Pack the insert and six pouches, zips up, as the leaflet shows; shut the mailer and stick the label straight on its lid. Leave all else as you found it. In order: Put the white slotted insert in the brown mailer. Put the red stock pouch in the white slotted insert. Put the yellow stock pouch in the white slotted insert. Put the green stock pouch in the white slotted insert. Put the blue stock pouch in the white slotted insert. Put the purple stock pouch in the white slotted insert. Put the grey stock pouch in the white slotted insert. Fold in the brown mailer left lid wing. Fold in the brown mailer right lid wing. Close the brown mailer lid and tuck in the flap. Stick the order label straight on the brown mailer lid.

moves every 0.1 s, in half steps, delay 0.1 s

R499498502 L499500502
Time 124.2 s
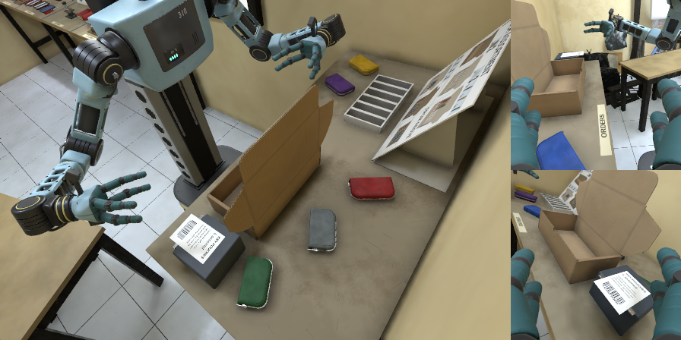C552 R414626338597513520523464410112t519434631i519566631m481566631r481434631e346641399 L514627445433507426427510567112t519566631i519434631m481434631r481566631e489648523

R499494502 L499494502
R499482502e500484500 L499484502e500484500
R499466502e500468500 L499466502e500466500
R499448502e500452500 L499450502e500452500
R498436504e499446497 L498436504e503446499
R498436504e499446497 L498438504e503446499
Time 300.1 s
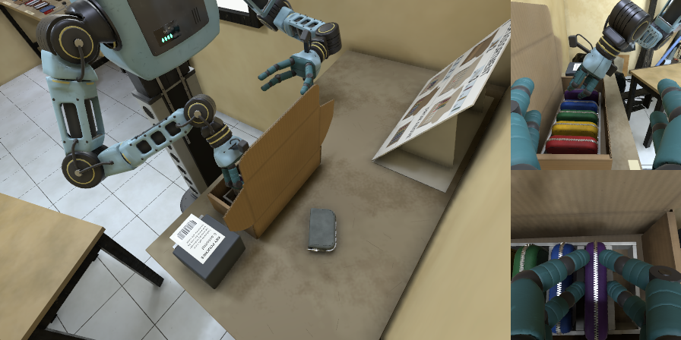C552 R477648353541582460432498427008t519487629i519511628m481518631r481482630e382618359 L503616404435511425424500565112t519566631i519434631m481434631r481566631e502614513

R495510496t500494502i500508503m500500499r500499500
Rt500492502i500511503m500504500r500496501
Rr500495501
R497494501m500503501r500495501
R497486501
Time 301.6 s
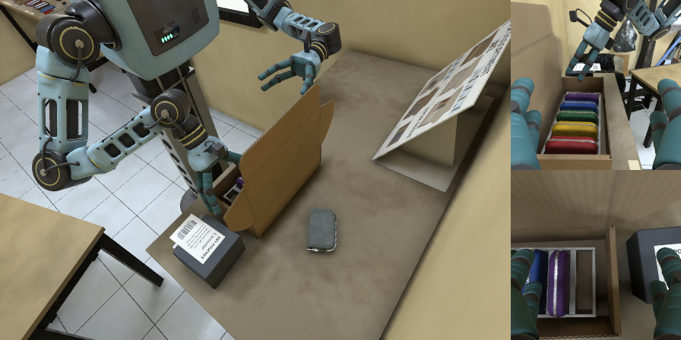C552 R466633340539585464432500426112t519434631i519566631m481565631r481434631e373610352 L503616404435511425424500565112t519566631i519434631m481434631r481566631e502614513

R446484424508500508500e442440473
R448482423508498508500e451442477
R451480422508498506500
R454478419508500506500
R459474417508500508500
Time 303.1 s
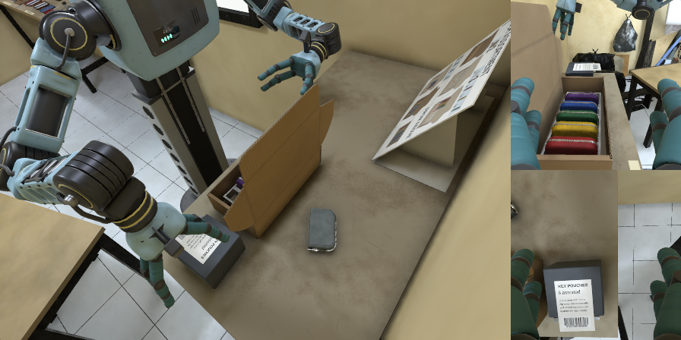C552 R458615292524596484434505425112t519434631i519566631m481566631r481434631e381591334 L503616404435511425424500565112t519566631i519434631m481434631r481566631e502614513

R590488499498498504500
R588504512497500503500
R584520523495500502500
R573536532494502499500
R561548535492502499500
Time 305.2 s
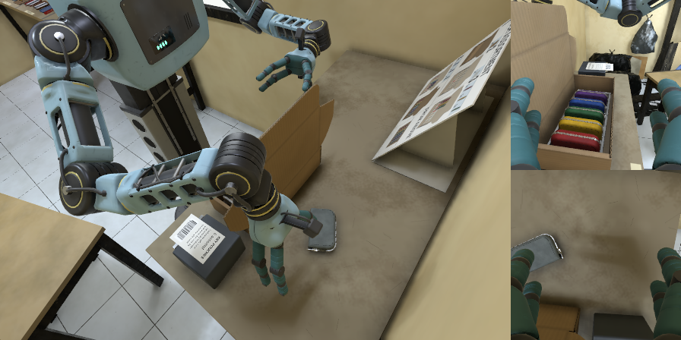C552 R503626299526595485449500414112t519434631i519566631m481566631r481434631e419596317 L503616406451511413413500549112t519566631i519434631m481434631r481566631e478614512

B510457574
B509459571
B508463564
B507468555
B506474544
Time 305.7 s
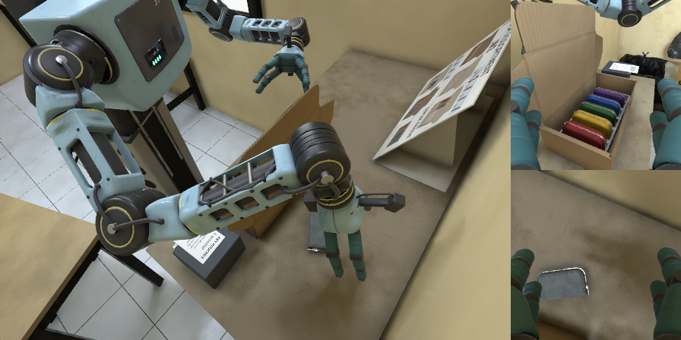C552 R530626304529596492473500404112t519434631i519566631m481566631r481434631e443596301 L502616408475511404403500525112t519566631i519434631m481434631r481566631e452614505

B504482530
B502491515
hold
hold
hold
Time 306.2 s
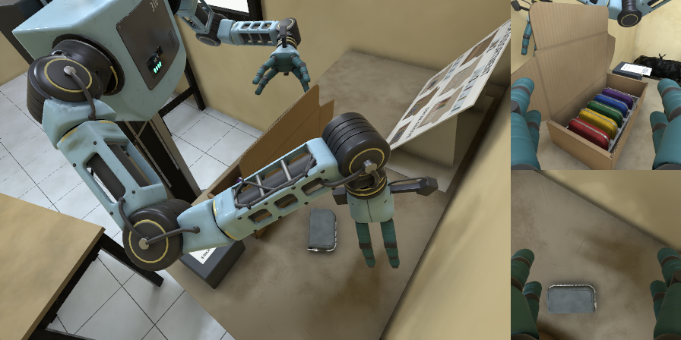C552 R538626308529596494481500402112t519434631i519566631m481566631r481434631e449596299 L502616409482511402402500518112t519566631i519434631m481434631r481566631e446614502

hold
hold
hold
hold
hold
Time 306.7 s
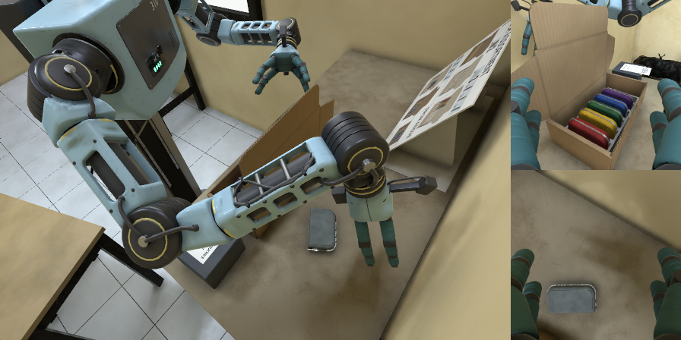C552 R538626308529595494480500402112t519434631i519566631m481566631r481434631e449596299 L502616409482511402402500518112t519566631i519434631m481434631r481566631e446614502

Re500486489
Re498464473
Re497444462
Re497432457
Re497430462
Re499428467
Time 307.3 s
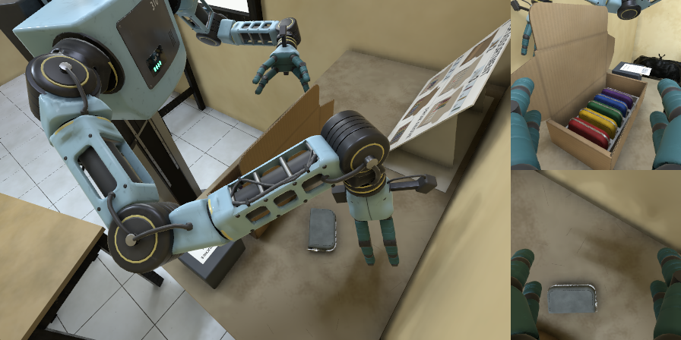C552 R538626308529595493481499402112t519434631i519566631m481566631r481434631e449586292 L502616409482511402402500518112t519566631i519434631m481434631r481566631e446614502

Re498432473
Re501432478
Re504436485
hold
hold
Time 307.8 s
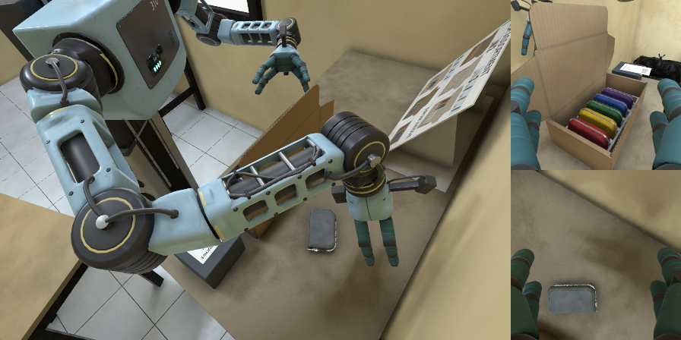C552 R538626308529595494480499402112t519434631i519566631m481566631r481434631e449572287 L502616409482511402402500518112t519566631i519434631m481434631r481566631e446614502

hold
hold
hold
R489510510
R478524521501500503500
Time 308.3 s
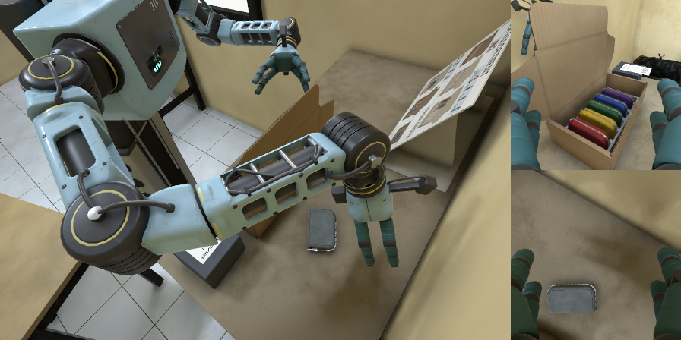C552 R537626308529595494480500402112t519434631i519566631m481566631r481434631e449572287 L502616409482511402402500518112t519566631i519434631m481434631r481566631e446614502

R458546536
R443564552500500504500
R428578565502498505500
R424584570501498507500
R431576564
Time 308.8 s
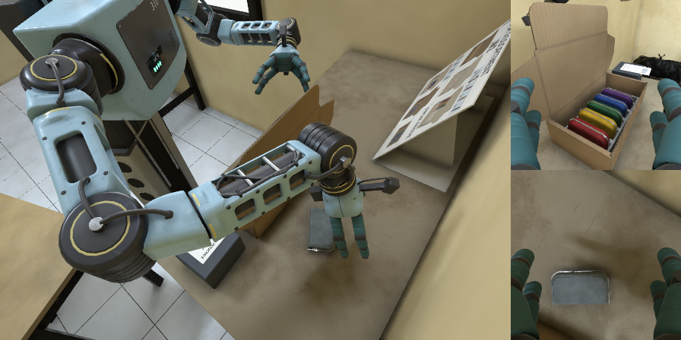C552 R526640319526596495481500402112t519434631i519566631m481566631r481434631e445576286 L502616409482511402402500518112t519566631i519434631m481434631r481566631e446614502

R443564552502500505500e495516502
R461540535e497508501
R476522520501500503500
hold
hold
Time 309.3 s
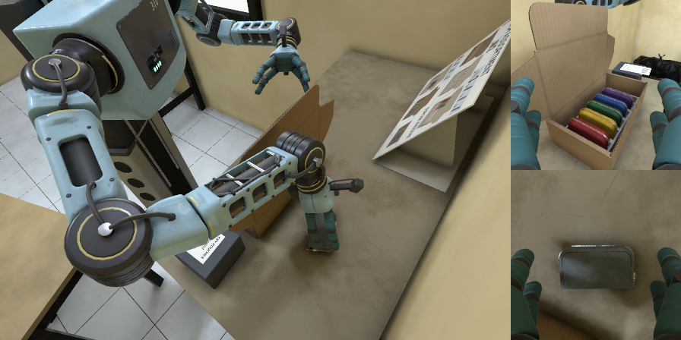C552 R519648326524597495481500402112t519434631i519566631m481566631r481434631e444579286 L502616409482511402402500518112t519566631i519434631m481434631r481566631e446614502

hold
hold
L499490491504498502500
L501480478511494505500
L500466459521488507500
L499454443531484509500
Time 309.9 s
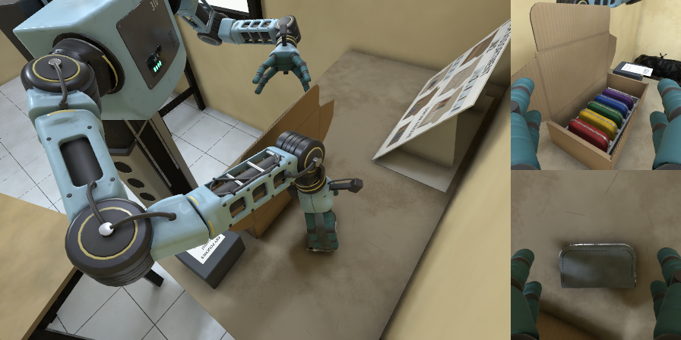C552 R518649326524597495481500402112t519434631i519566631m481566631r481434631e444579286 L503613406485516402401497515112t519566631i519434631m481434631r481566631e448613503

L493446431536480511500
R498500499 L489444425538476512500
L480448424539474510500
L475456426539472510500
L469464426540472508500
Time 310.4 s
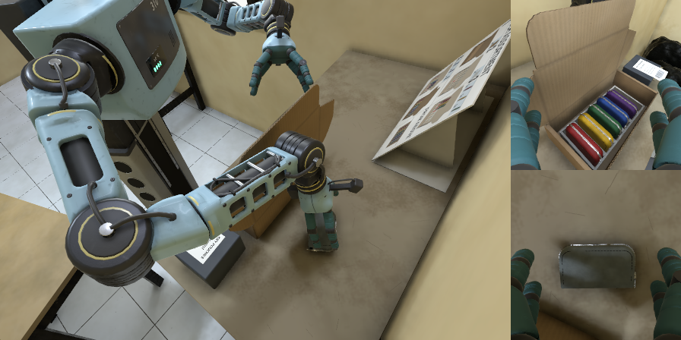C552 R518649326524597495481500402112t519434631i519566631m481566631r481434631e444579286 L500604390497542409401487497112t519566631i519434631m481434632r481566631e465608502

L463472425538470508500
L456482425539468506500
L449490426537466505500
L443500425536466502500
L438510426534464502500
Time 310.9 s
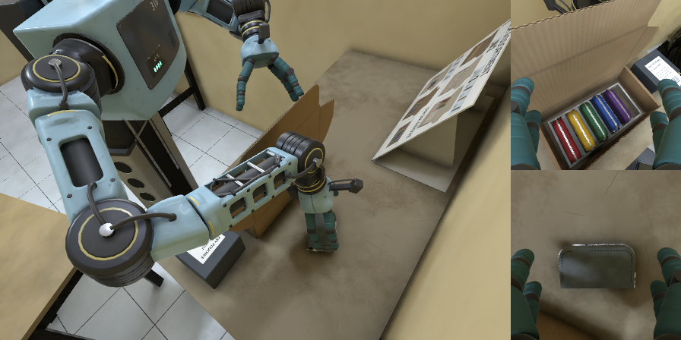C552 R518649326524597495481500402112t519434631i519566631m481566631r481434631e444579286 L491602375513566426405487472112t519566631i519434631m481434632r481566631e481608479

L433522423532462501500
L430532420530460502500
L428544415526458500500
L431552412522456499500
L438554412517458496500
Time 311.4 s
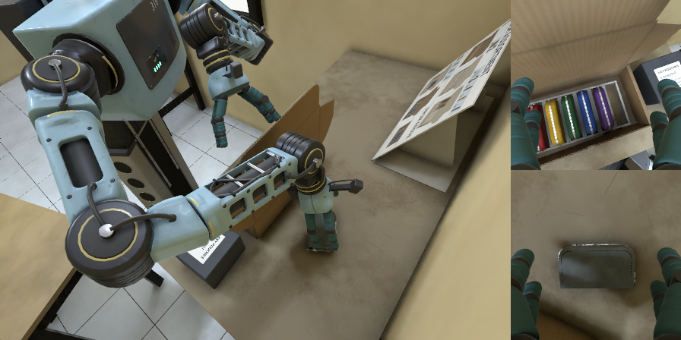C552 R518649326524597495481500402112t519434631i519566631m481566631r481434631e444579286 L478610358531580448418495443112t519566631i519434631m481434632r481566631e483608446

L450552420512462497500
L463542438507472499500
L478530460503482499500
L489516480
hold
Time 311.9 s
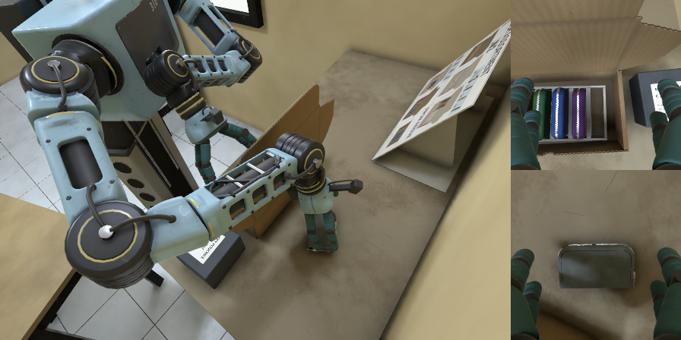C552 R518649326524597495481500402112t519434631i519566631m481566631r481434631e444579286 L471618346542582460431501428112t519566631i519434631m481434632r481566631e476607431

L498502499499500502500
L497500501
hold
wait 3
L499500506
hold
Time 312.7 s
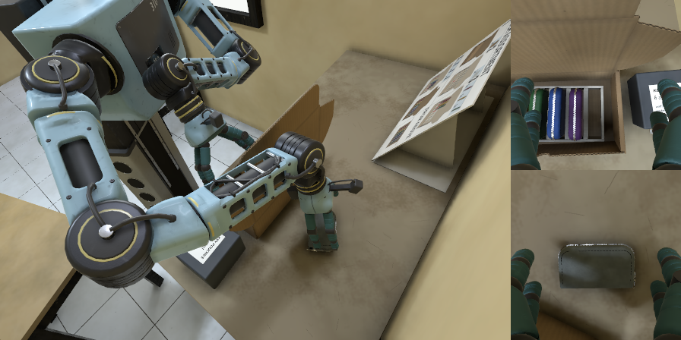C552 R518649326524597495481500402112t519434631i519566631m481566631r481434631e444579286 L471618345542582460431500428112t519566631i519434631m481434632r481566631e475607430

hold
hold
hold
R501508503
R502520501500498500500
R504538500
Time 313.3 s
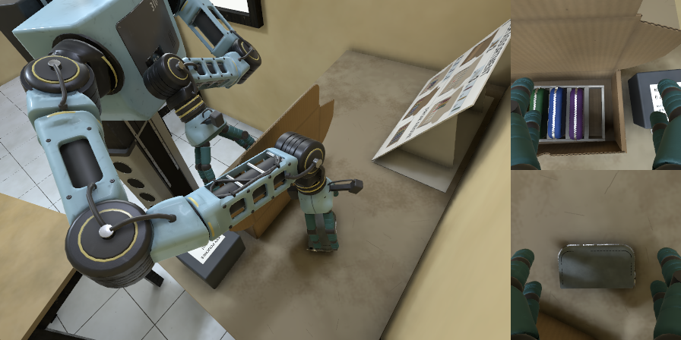C552 R519650326524597495481500402112t519434631i519566631m481566631r481434631e444579287 L471618345542582460431500428112t519566631i519434631m481434632r481566631e475607430

R505550498t500506500i500494500m500494500r500506500
R505554498t500512500i500488500m500488500r500512500
R504548500t500509500i500491500m500491500r500509500
R502536501t500503501i500495501m500494501r500506501
R499526502t500503501i500493502m500490503r500510503
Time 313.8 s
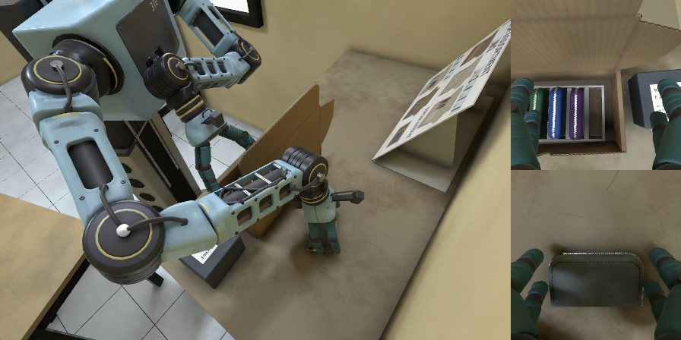C552 R520659325524597496482500402095t519445631i519556632m481559630r481440631e446583289 L471618346542582460431500428112t519566631i519434631m481434632r481566631e475607430

Rt500504501i500493502m500488503r500511503
R499506502r500511503
hold
Ri500498500
R499498502
R497490501
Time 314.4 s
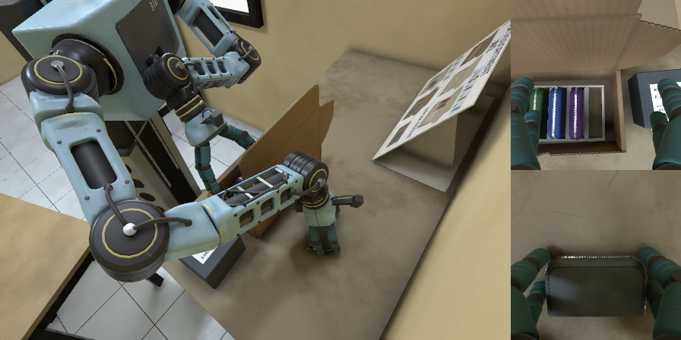C552 R520661325524597496482500402084t519448632i519549634m481557631r481442632e446584289 L471618346542582460431500428112t519566631i519434631m481434632r481566631e475607430

R498472499
R501452494
R510430482
R517418470
R528412455
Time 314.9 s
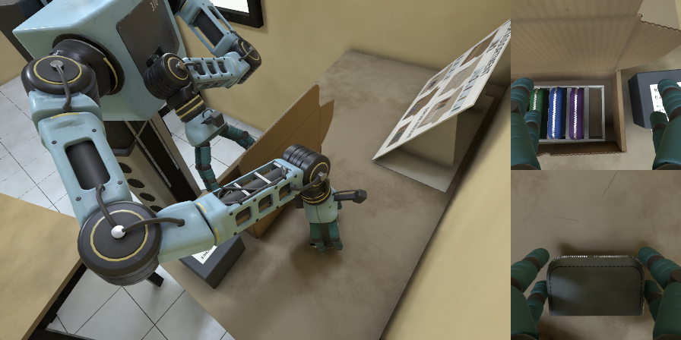C552 R521652322524597495482500402084t519448632i519548633m481556632r481444632e444580287 L471618345542582460431500428112t519566631i519434631m481434632r481566631e475607430

R536410448e502462490
R538412442e507464494
R536416446e509464495
R530432456e509476499 Le504496500
R520452469500500500500
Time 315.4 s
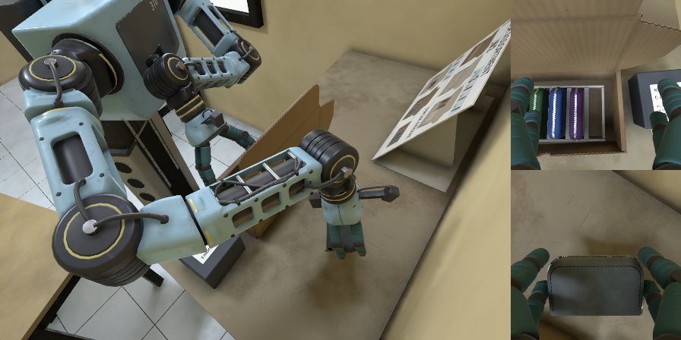C552 R529634311524597496482500402084t519448632i519548633m481555632r481444632e445573285 L471619345542582460431500428112t519566631i519434631m481434632r481566631e475607430

R512472483
hold
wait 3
Rr500507501
hold
R498498504
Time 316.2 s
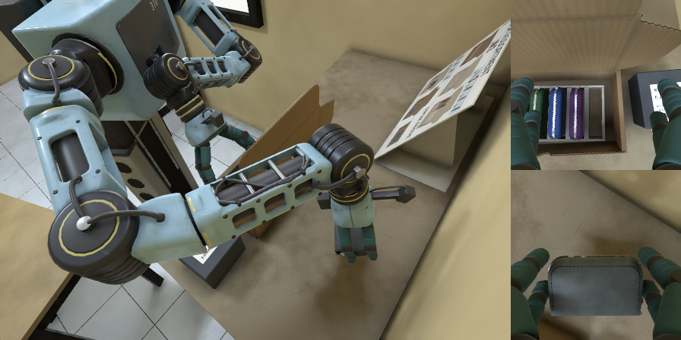C552 R530631309524597496482500402084t519448632i519548633m481554632r481445633e445572285 L471618345541582460431500428112t519566631i519434631m481434632r481566631e476607430

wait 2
R498496504
Le509492499
Le524478500
Le539462500
Le544456499
hold
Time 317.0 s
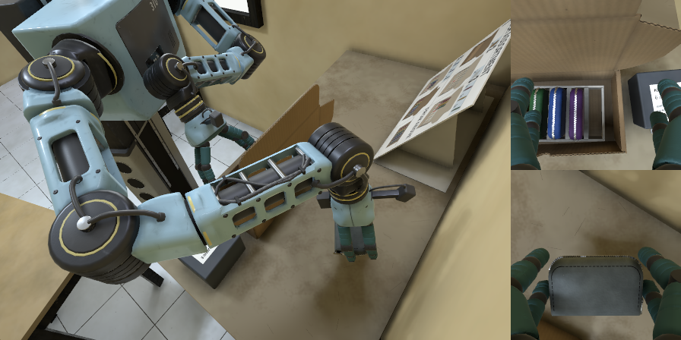C552 R530631309524597496482500402084t519448632i519548633m481554632r481445633e445572285 L471618345542582460431500428112t519566631i519434631m481434632r481566631e481602430

hold
hold
hold
hold
B499500499
B498500496
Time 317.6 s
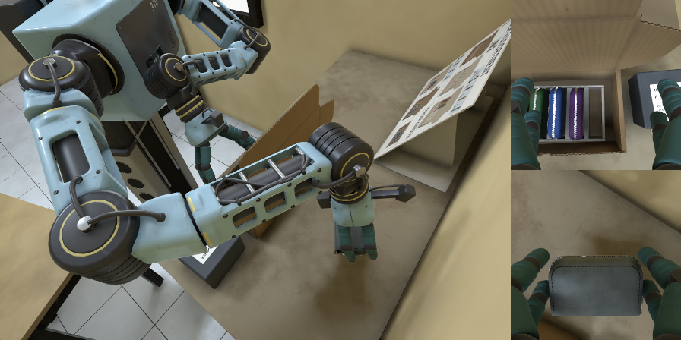C552 R530631309524597496482500402084t519448632i519548633m481554632r481445633e445572285 L471618345541582460431500428112t519566631i519434631m481434632r481566631e482600430

B497500493
B496500491
B495501489
B494501487
B493500485
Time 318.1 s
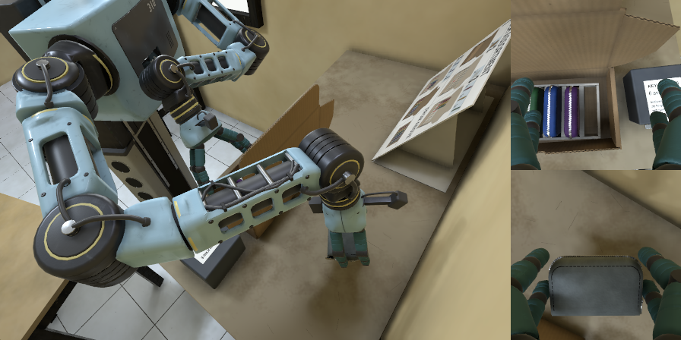C552 R525631305524597495479500402084t519448632i519548633m481554632r481445633e438572285 L467618344540582459429500430112t519566631i519434631m481434632r481566631e481600428

B492500484
B492501483
B492501483
B492500484
B492500484
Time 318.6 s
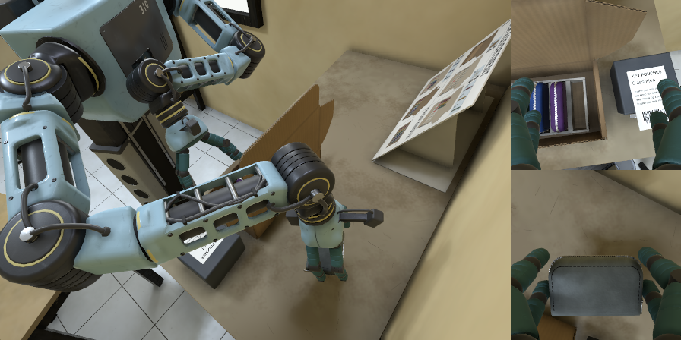C552 R515631300523597494473500404084t519448632i519548633m481554632r481445633e427572284 L459618342538582457424500434112t519566631i519434631m481434632r481566631e478600424

B493501485
B494501487
B495500489
B496500491
B497500493
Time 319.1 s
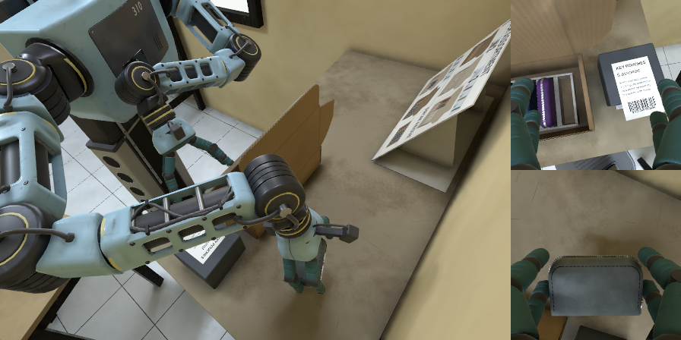C552 R506631295523597493468500405084t519448632i519548633m481554632r481445633e418572284 L452618340535582455421500438112t519566631i519434631m481434632r481566631e476600422

B498500496
hold
B499500498
B498500496
B496500493
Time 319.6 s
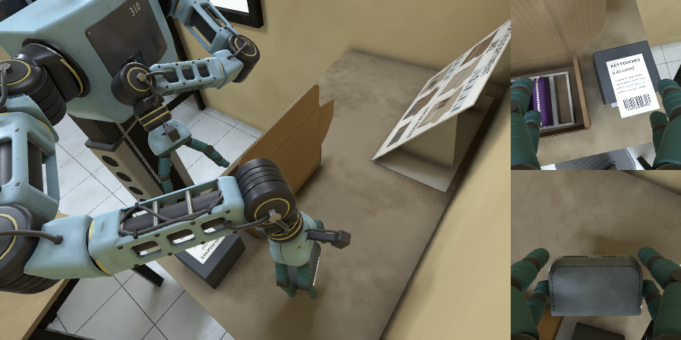C552 R504631294523597492467500406084t519448632i519548633m481554632r481445633e416572284 L451618340535582455421500439112t519566631i519434631m481434632r481566631e475600421

B495501491
B495501488
R498498504 B494500486
L501500503 B493500485
B492501484
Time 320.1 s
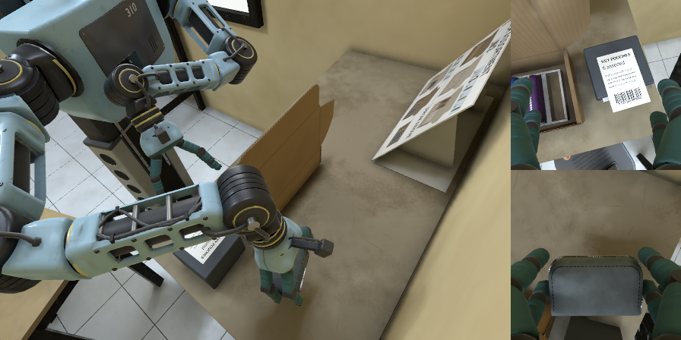C552 R496631291523597491463500407084t519448632i519548633m481554632r481445633e407572285 L445618339533582453418500443112t519566631i519434631m481434632r481566631e472600419

B492501483
B492500483
B492500484
B492501485
B493501486
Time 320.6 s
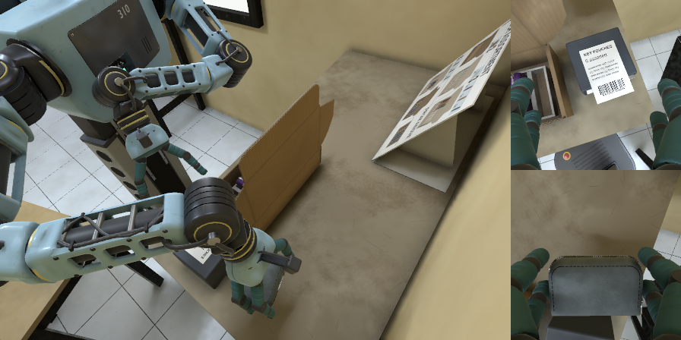C552 R485631287522597490457500410084t519448632i519548633m481554632r481445633e395572286 L436619338530582451415500448112t519566631i519434631m481434632r481566631e469600416

B494500487
B495500489
B496500491
B497500494
B499500497
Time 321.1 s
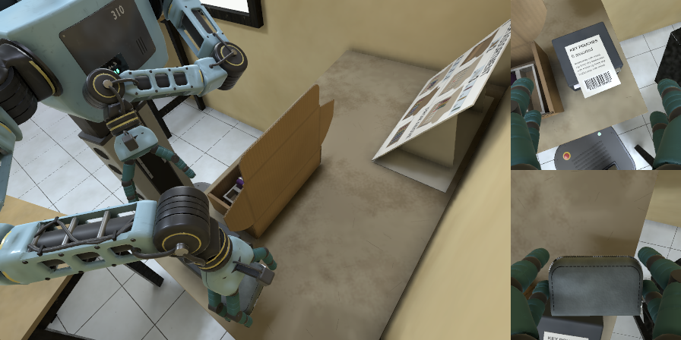C552 R477631284522597489453500411084t519448632i519548633m481554632r481445633e388572287 L431619337528582450413500452112t519566631i519434631m481434632r481566631e467600415

B499500498
B499500498
B498500496
B497501492
B495501490
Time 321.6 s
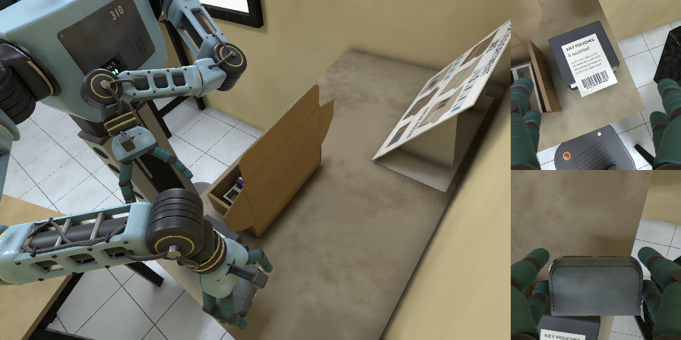C552 R475631284521597489452500412084t519448632i519548633m481554632r481445633e385572288 L429619337527582450412500453112t519566631i519434631m481434632r481566631e466600414

B494500488
B493500486
B493501485
B492501484
B492500483
